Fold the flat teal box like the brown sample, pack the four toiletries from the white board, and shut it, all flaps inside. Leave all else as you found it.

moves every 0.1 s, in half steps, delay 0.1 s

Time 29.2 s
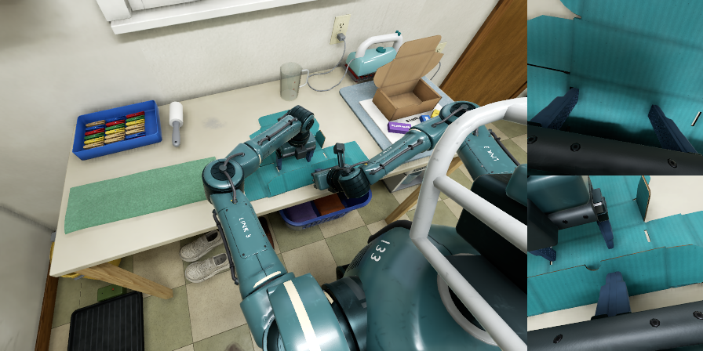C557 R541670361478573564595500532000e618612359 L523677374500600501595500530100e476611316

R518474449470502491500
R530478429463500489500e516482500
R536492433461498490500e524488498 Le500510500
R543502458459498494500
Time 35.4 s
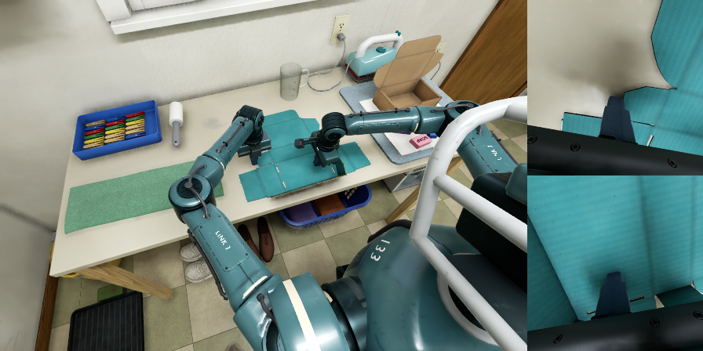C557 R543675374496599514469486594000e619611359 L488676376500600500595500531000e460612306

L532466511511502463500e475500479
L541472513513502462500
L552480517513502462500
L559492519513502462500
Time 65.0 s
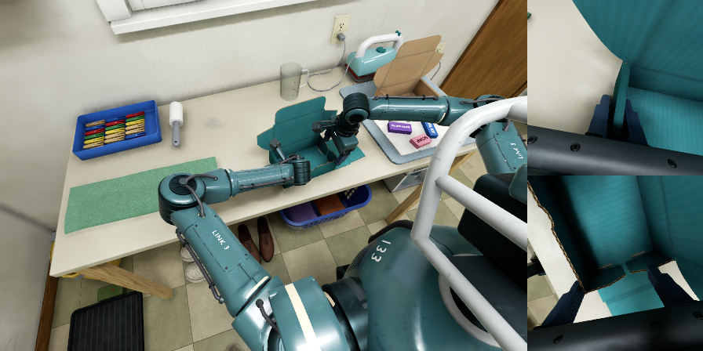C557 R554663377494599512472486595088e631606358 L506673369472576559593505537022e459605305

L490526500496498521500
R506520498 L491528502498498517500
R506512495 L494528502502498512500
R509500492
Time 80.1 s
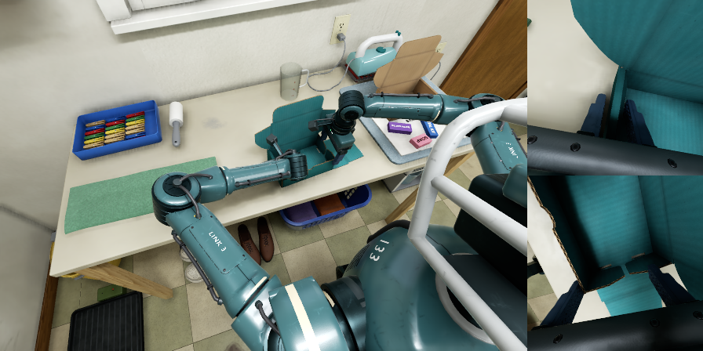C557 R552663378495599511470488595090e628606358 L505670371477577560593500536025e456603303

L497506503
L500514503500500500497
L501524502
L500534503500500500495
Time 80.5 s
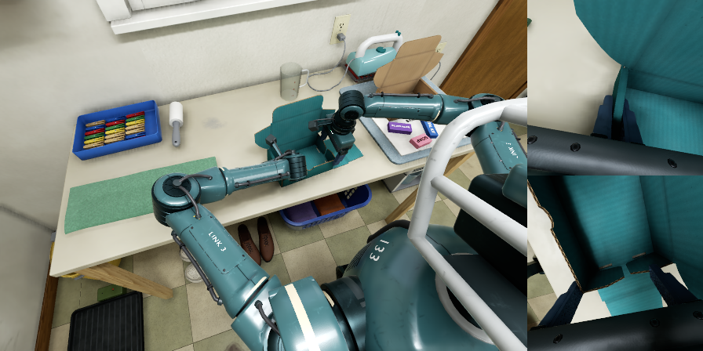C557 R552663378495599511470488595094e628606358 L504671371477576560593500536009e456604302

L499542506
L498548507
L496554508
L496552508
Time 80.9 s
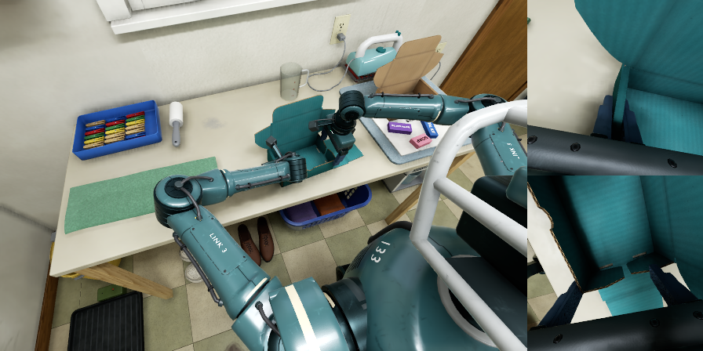C557 R552663378495599511470488595094e628606358 L504672371476575561593500536009e456606303

L496554508
hold
R498506507499500498500 L498506507500500500500
L498504507
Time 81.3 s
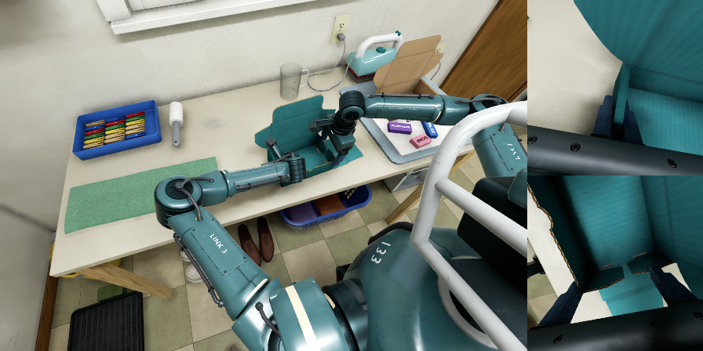C557 R552663377495599511470488595094e628606358 L504673371477576561593500536009e456606303

hold
R502506499497500500500
L500504500500500500510
L500504500500500500517
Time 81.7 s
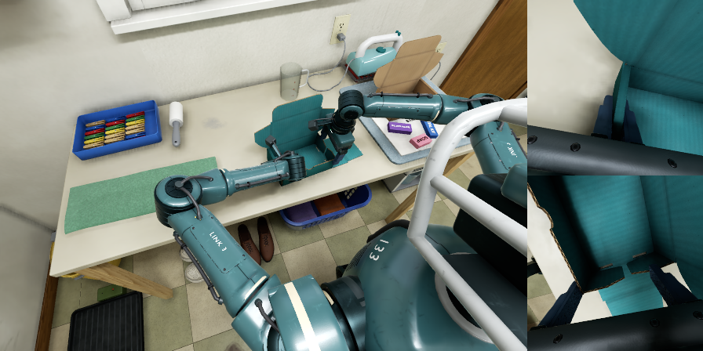C557 R552663379495599511470488595094e628606358 L504673372477576561593500536009e456606303

hold
L500502500
L500500500
L500496500
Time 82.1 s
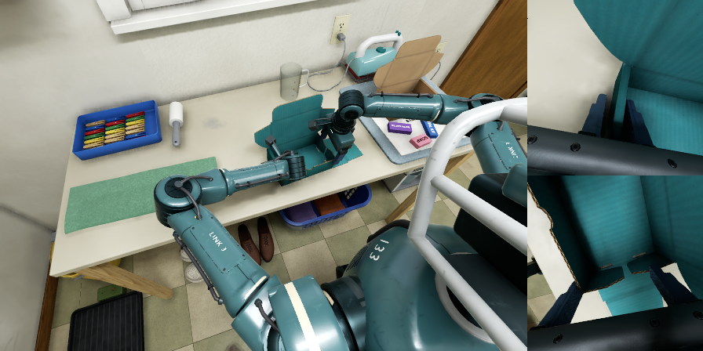C557 R552663378495599511470488595094e628606358 L504673372477576560593500536026e456606303

L500490500
L500488500
hold
hold
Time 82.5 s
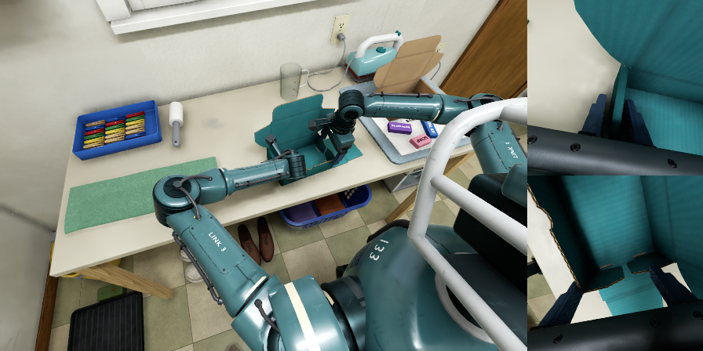C557 R552663378495599511470488595094e628606358 L504671372477576561593500536026e455605302

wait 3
L500500500
L499500498
hold
hold
L500500500
L500500500500500500484
L500502500
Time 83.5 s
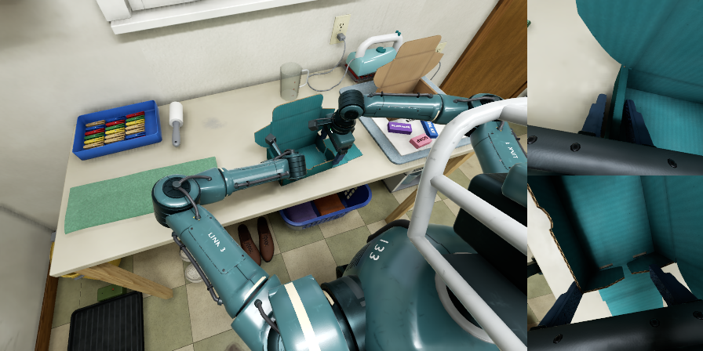C557 R552663378495599511470488595094e628606358 L504671372477576561593500536026e455605302

R500504500 L500504500498500501500
R500504503
R498504504 L500504500
hold
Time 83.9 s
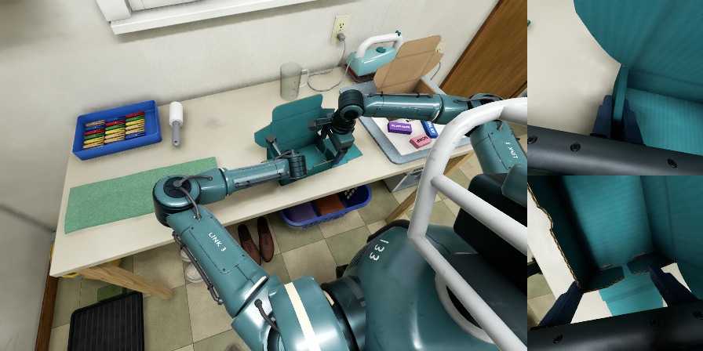C557 R551663379495599511470488595094e628606358 L504671372476576560593500536011e456605302

hold
L503504500
L503508500
L502512499
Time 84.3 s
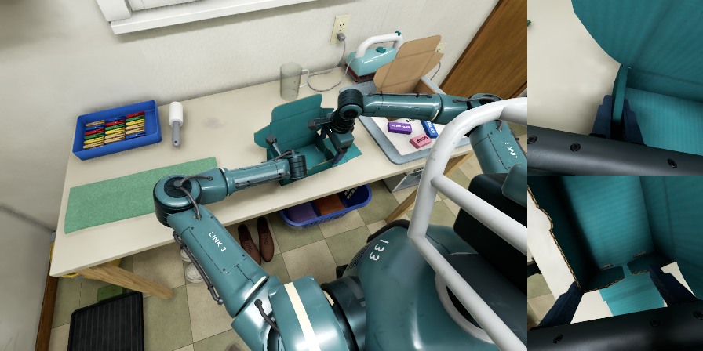C557 R551663379495599511470488595093e627606358 L504672372476576560593500537011e456605303

L500516500499502498500
L501516502
L501518502
L501518502
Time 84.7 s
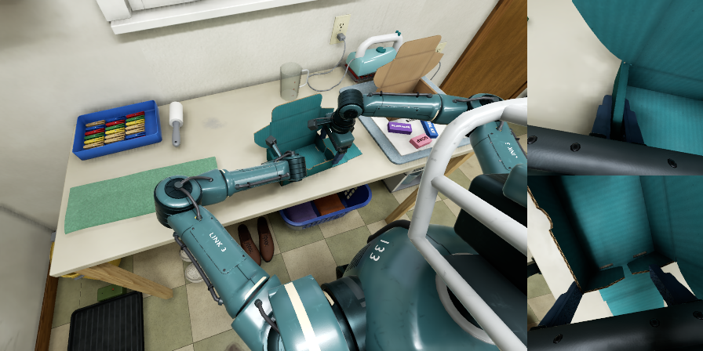C557 R551663379495599511470488595094e627606358 L504673372476576560593500536011e456606303

hold
hold
L500520503e503506503
L500526503e503508503
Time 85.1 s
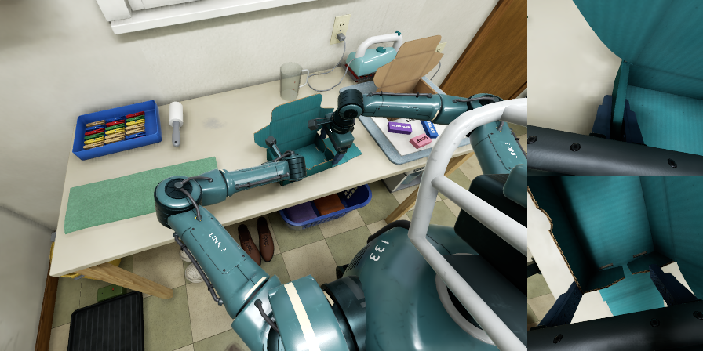C557 R551663379495599511470488595094e627606358 L504673371477577560593500536011e456606303

Le507508505
hold
hold
hold
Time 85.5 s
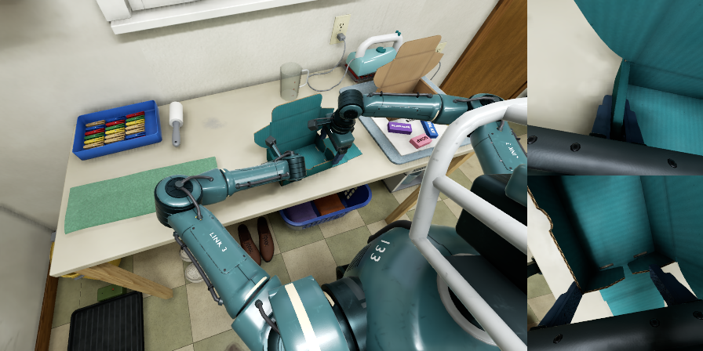C557 R551663379495599511470488595094e627606358 L504674371477577559593500536011e456606303

L500528503
L500532503
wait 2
R500504503
R500502503
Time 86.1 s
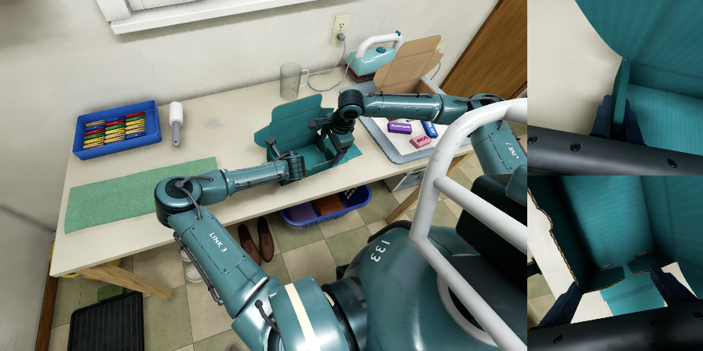C557 R551663379495599511470488595094e627606358 L504674371478578559593500536011e456606303

hold
R500500503
hold
hold
hold
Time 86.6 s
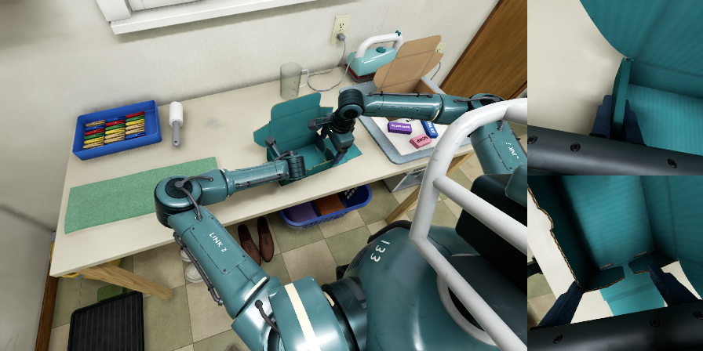C557 R551662379495599511470489595094e627606358 L504674371478578559593499536011e456606303

hold
hold
R498504504
R497506505
hold
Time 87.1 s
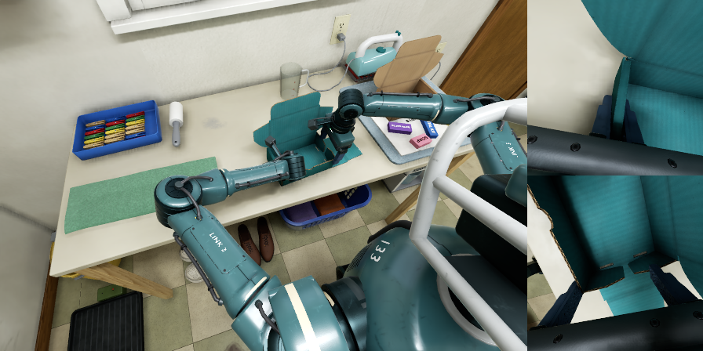C557 R551662379495599511470488595094e627606358 L504674371478578559593499536011e456606303

R498506504
hold
hold
L497530503502500506512
L494530502500500510500
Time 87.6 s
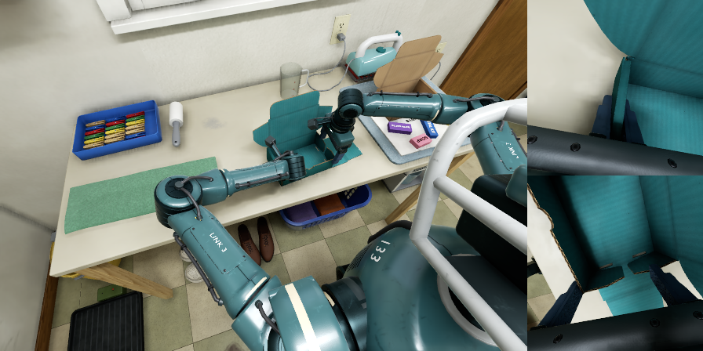C557 R551662379495599511470488595094e627606358 L504674371478578559593500536012e456606303

L493530501500500516500
L491530502499500518500
L491532502501500517500
L491532502501500517500
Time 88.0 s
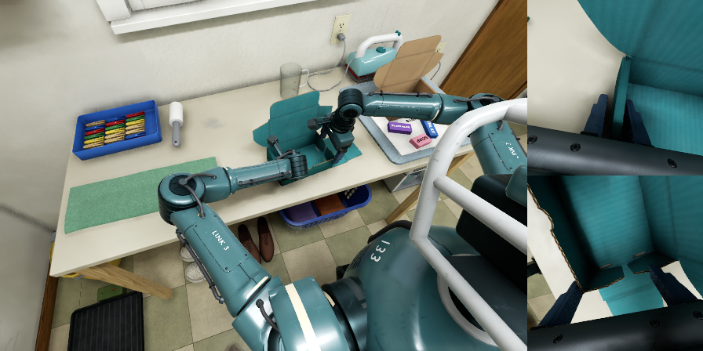C557 R551662379495599511470488595094e627606358 L504674371473578556593507535023e458605305

L493536501
L494538502
hold
hold
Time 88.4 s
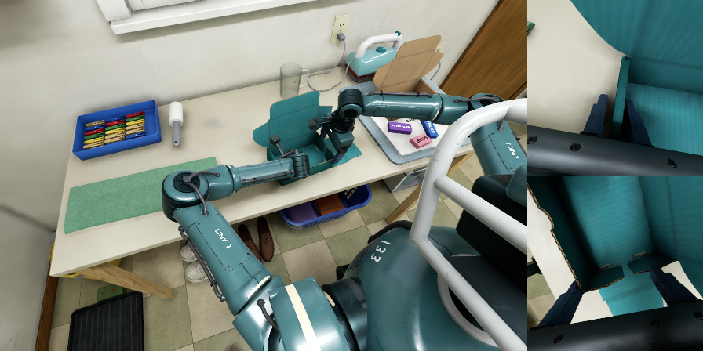C557 R551662379495599511470488595094e627606358 L503674371470578555593511535023e459605305

L494538502503498507500
L494540502
hold
L495540504506498508500
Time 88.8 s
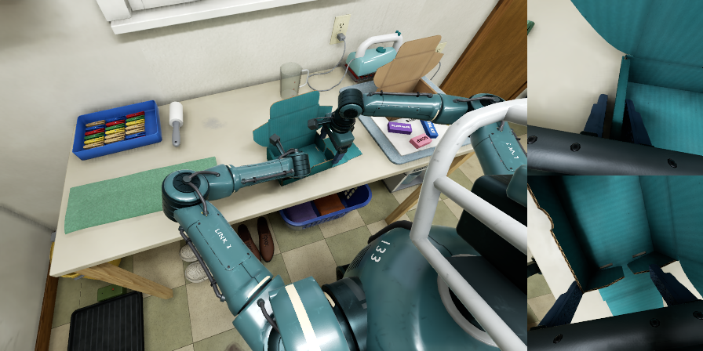C557 R551662379495599511470488595094e627606358 L503674371470578554593512535023e459605305

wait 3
L495542504
hold
hold
L495536504507498505500
L497528505508498501500
L499522506512498498500
L499516506512498496500
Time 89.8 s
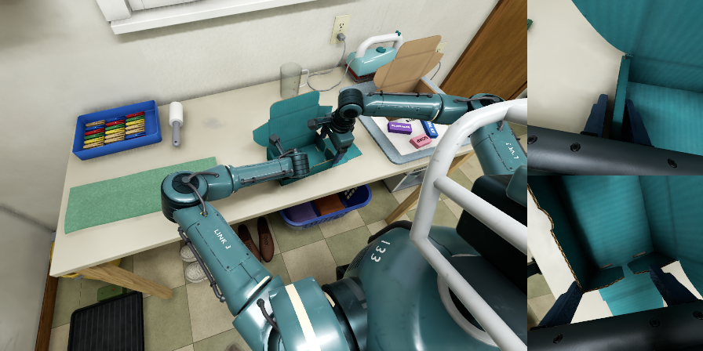C557 R551662379495599511470488595094e627606358 L504674371472579555593510535023e458605305

L501512507512498493500
L502510506512498493500e492506493
L499510506510498497500
L498512504506498501500
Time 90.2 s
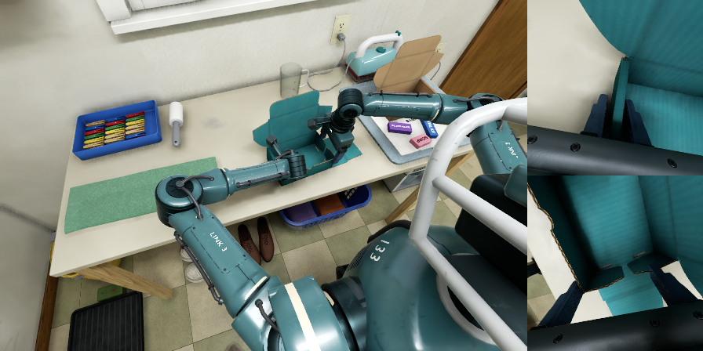C557 R551662379495599511470488595094e627606358 L505674371478578559594500535023e456605303

hold
hold
L497512503503498503477
L497514503
hold
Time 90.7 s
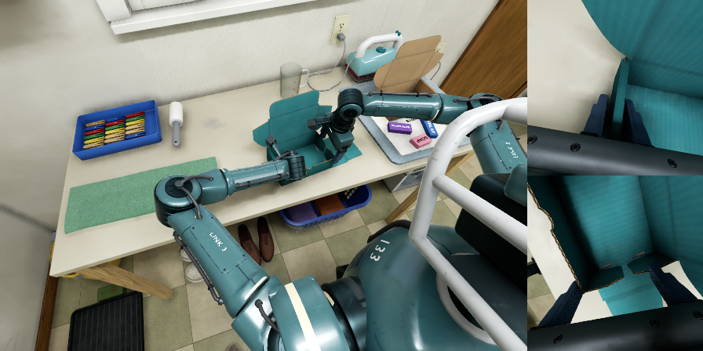C557 R551662379495599511470488595094e627606358 L505673371477577559593500536018e456605303

hold
hold
L500514503503502500500
hold
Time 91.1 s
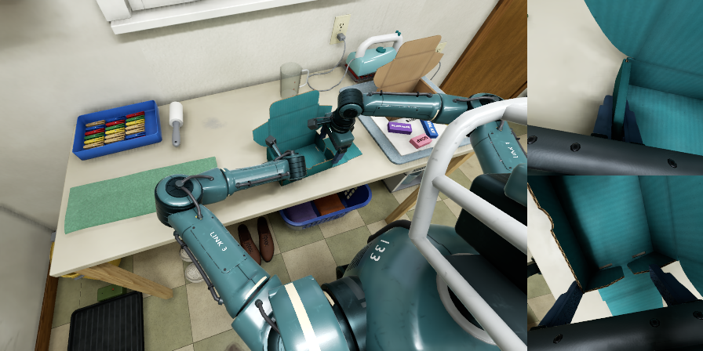C557 R551662379495599511470488595094e627606358 L504673371476577559593500537009e456605303

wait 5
L500520503
L500524503
L500530503
L500534503
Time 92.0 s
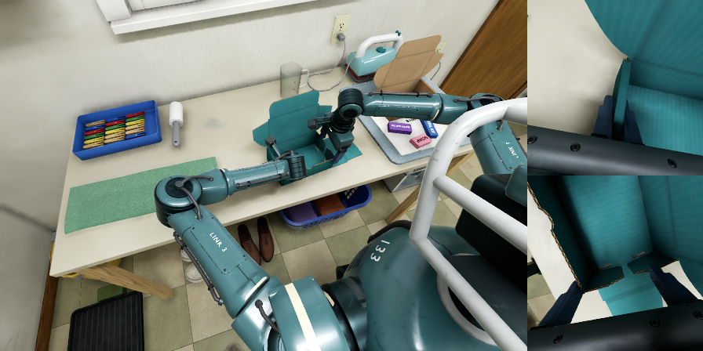C557 R551662379495599511470488595094e627606358 L504673371477577559593500537009e456606303

L500538503
L500540503
hold
hold
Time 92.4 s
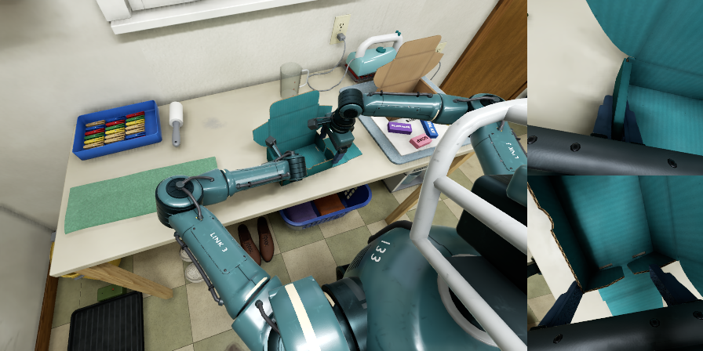C557 R551662379495599511470488595094e627606358 L504674371476577559593500537009e456606303

L498538501499502506511
L496538501498502510500
L493538501496502514500
L490536500497502518500
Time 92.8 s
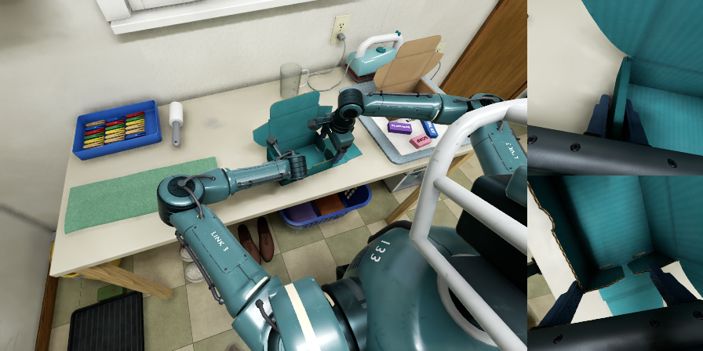C557 R551662379495599511470488595093e627606358 L504674371474578557593505536020e457606304

L490536500499500518500
L490538500501500517500
hold
L494540502505498509500
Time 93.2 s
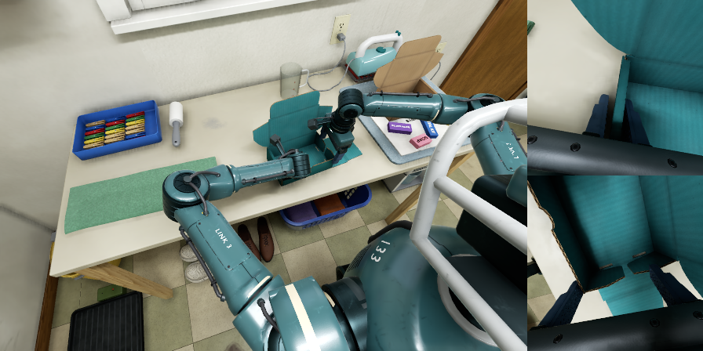C557 R551662379495599511470488595093e627606358 L503675371469578554593513535021e459605306

hold
hold
L495530504507498502500
L498520504509498498500e500506500
L499508506513498494500
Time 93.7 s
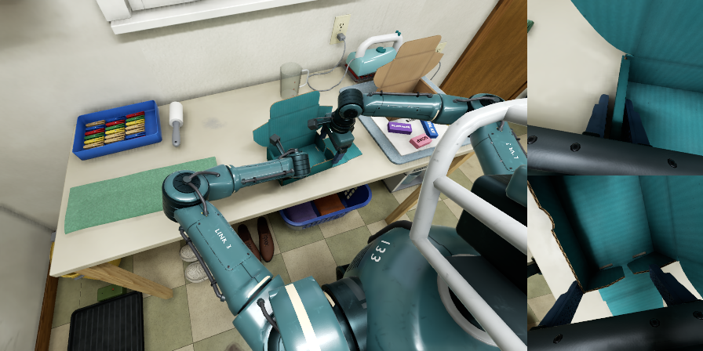C557 R551662379495599511470488595093e627606358 L504675371471579554593510535020e459605305

L502500506514498492500
L502492506512498490500
L502486506509500492500
L501488504507500497500
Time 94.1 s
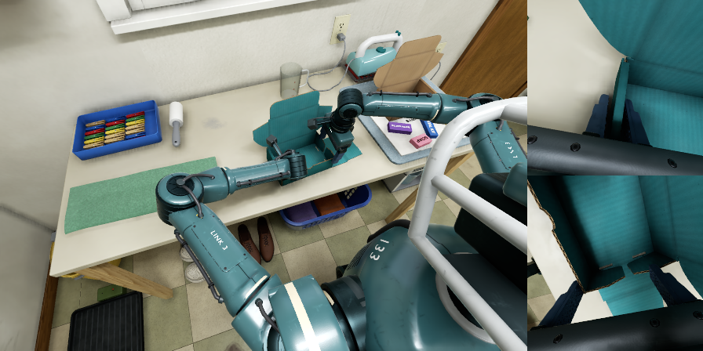C557 R551662379495599511470488595093e627606358 L504673371476578558593502536020e457605303

L501494502
hold
hold
R502496499 L498506501500498500480
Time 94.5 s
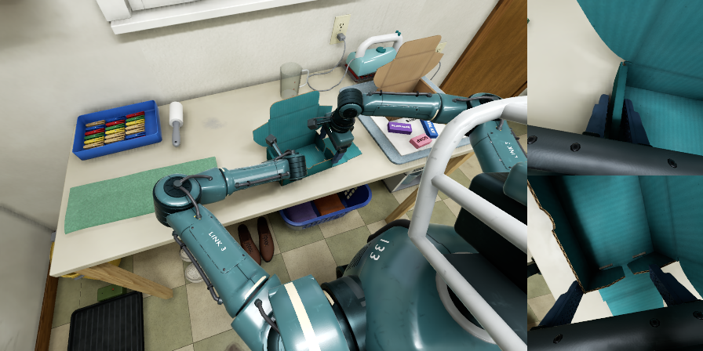C557 R551662379495599511470488595093e627606358 L504672372477576560593500536020e456605303

R503484497 L498510501
R506468498 L498510501500498500500
R512458498 L498510501
R514454502
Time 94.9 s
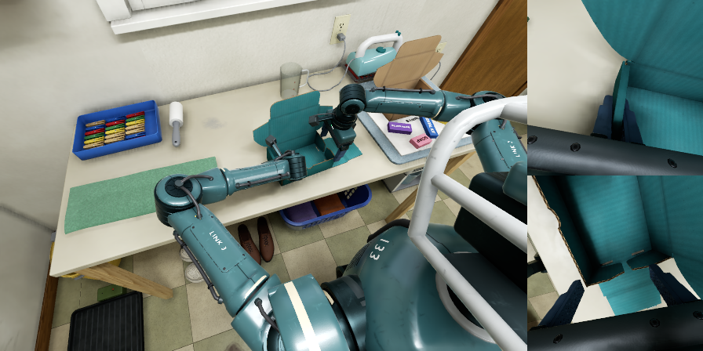C557 R552657379495599510470489595093e628603358 L504673372476576560593500537009e456606303

R515456503 L499512498
R510472502
hold
hold
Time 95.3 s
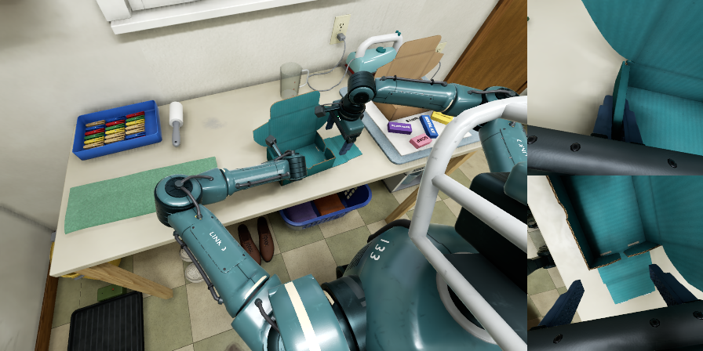C557 R555650379495599510470489595093e630601358 L504673372476576560593500537009e456606303

hold
hold
hold
R500500500
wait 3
R523504510498530501460 L501514494500502500500
R546508519496560501460 L502514490500504500500
R560512524494576502460e544502491 L504514486498506501500
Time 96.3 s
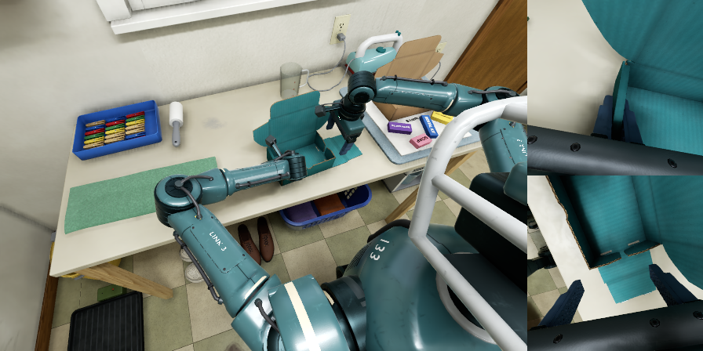C557 R556651379496599510477489597093e631601357 L504673372476576560593500537009e456606303

R559510522494574502460e542498489 L506514485498506501500
R558510520494572502460 L506514485498506501500
R556510522494574502460 L504514486500506500500
R557510523494576502460 L502518490
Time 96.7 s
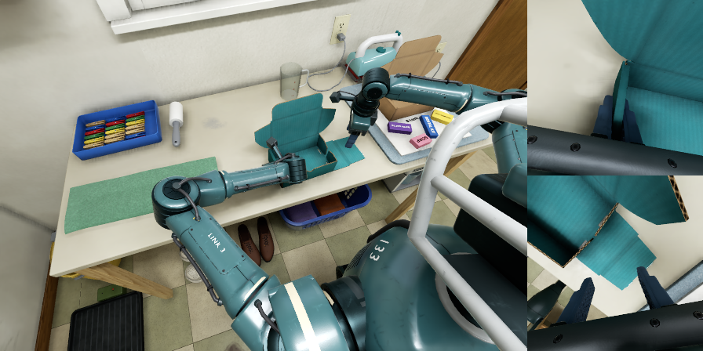C557 R570653384499600507536494593052e642602355 L505673369479576561594500533009e454606301

R559510522494574502461 L499520493
R558510520494574502500 L501522494498502501500
R555512520494572502500e533502486
R546520519494566499500e528504487
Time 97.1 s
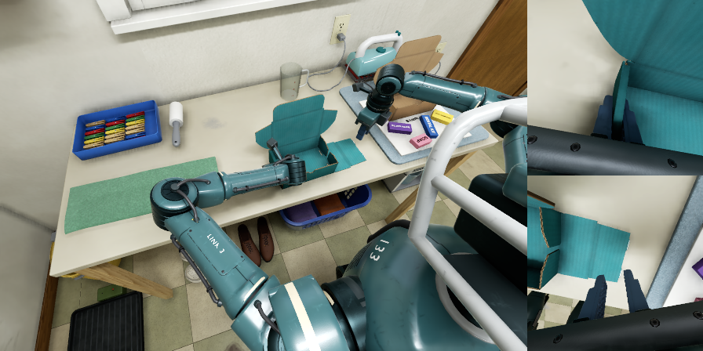C557 R582655389499600503578499562016e649603352 L506673369479576561595500532009e454606301

R539530517496558501500e521508491
R523548510497534500500
R512558506
R503542503
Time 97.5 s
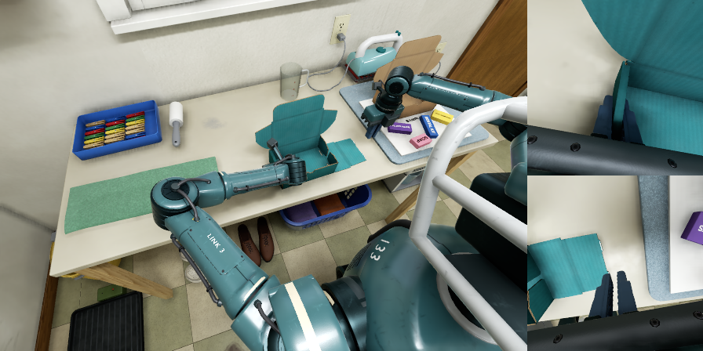C557 R589661391499600500594501533008e652605351 L506673369479576561595500532009e454606301

hold
hold
hold
hold
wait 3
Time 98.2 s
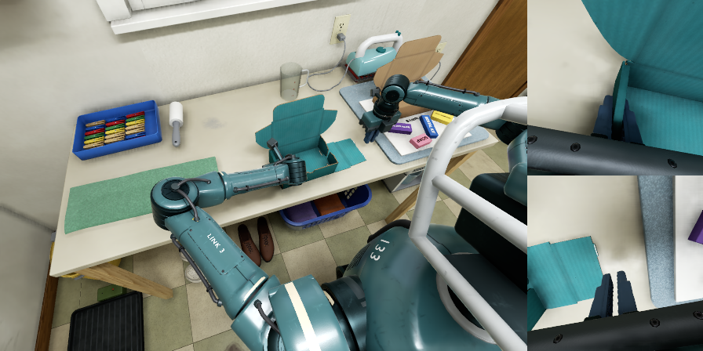C557 R589666391499600500595501533008e652607351 L506673369479576561595500532009e454606301

R497518503
R494538505
R494548505
R493544503
R491538502
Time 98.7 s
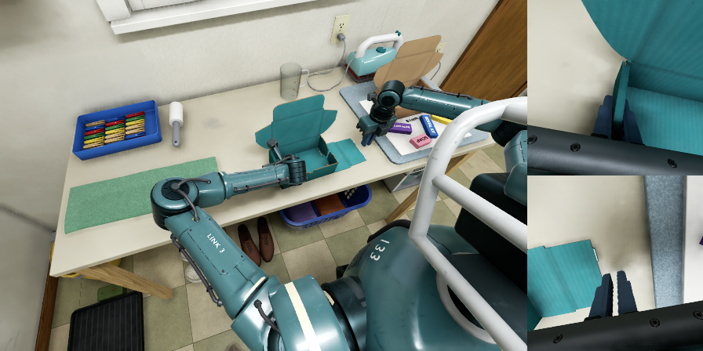C557 R588673392499600500594501533008e651611351 L506673369479576561595500532009e454606301

R490528500
R487514497
R485510497
R485504497498498501500
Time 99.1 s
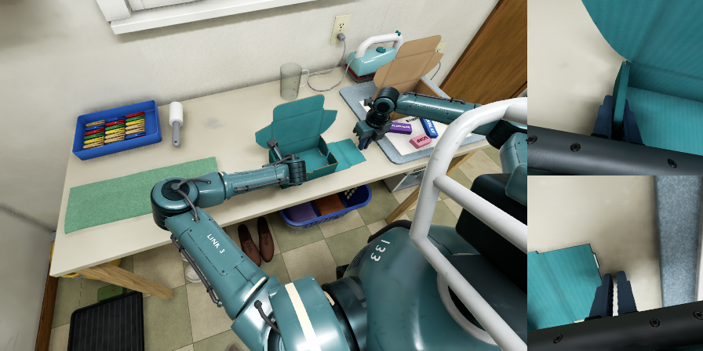C557 R587676392500600501595500532006e650612352 L506673369479576561595500532009e454606301

R485498497
R492490499
R492482499498500504500
R490472498495500517500
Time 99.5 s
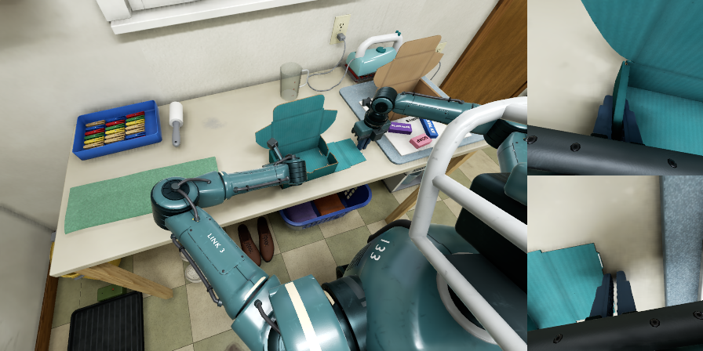C557 R586675392500600500594500533007e649612352 L506673369479576561595500532009e454606301

R486468496491500530500e528496487
R481468495490500539500e533500484
R474470493492500538500e530506483
R466474489493502539500e532506482
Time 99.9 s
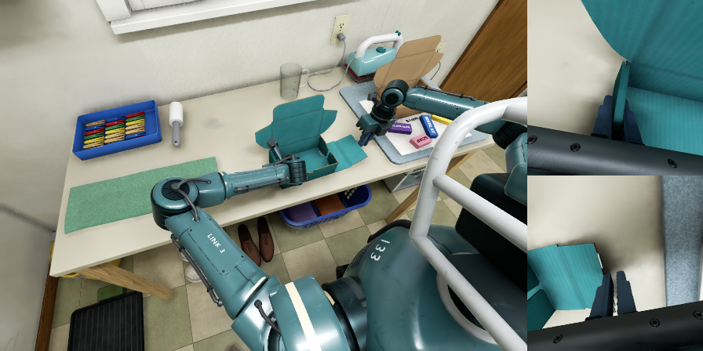C557 R584669391480598495592520532007e655611349 L506673369479576561595500533009e454605302

R457480485496502539500e526512484 Le500506500
R452486482498504535500
R455490485501504530500
R471496490501504517500
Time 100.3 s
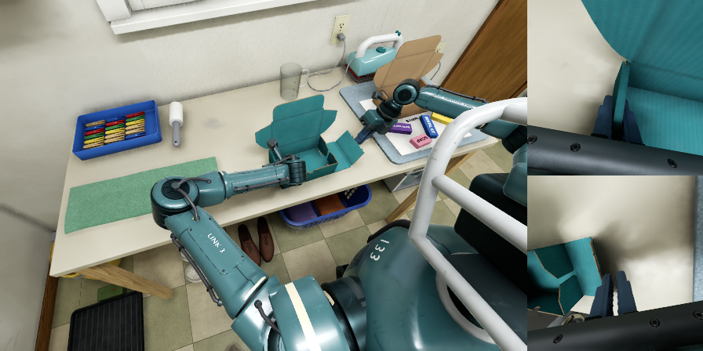C557 R576665388456590494585543530008e660614346 L506673369479576561595500532009e455605302

R487498497
hold
hold
R496500501499500506540
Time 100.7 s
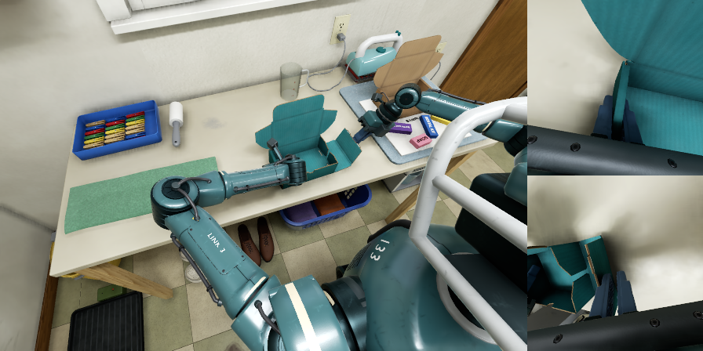C557 R574664387452587495583547529007e660614346 L506673369479576561595500532009e455605302

R494496499500502513540
R496494501501504514540
R496494501501504514539
R496494501501504514500
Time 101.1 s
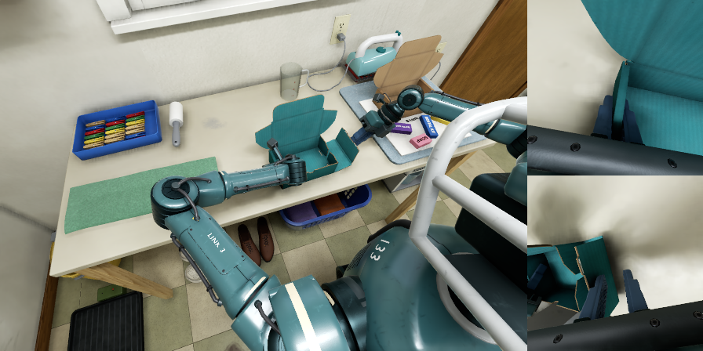C557 R573663387445584496580554528033e663616344 L506673369479576561595500532009e455605302

R493494501500504516500
R477494493498506527500
R459498487497510538500
R453508484495510542500
